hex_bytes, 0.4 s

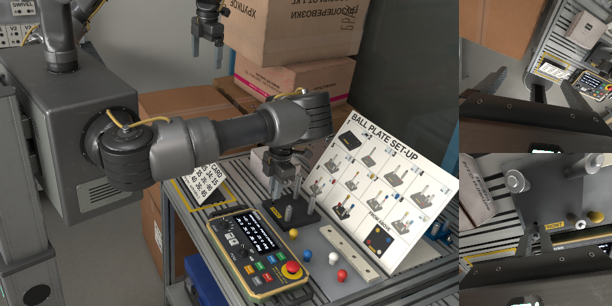R 185 791 1051, 0 100 0, 43 0 -90, 17. L -44 486 1324, 0 100 0, 61 0 -79, 110. Base. Camera 862, 3 53 85, 100 -6 0

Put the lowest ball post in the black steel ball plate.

803800884800800800FFF800800800800800800000800800800
